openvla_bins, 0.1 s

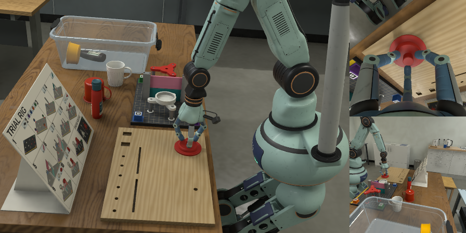R 49 82 1437, -8 85 52, -86 20 -47, 36, tips 0 -26 146, 23 13 145, -22 13 146. Base. Camera 862, 8 -85 -52

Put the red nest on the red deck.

128 128 128 128 128 128 58 128 128 128 128 128 128 128 128 128 128 128 128
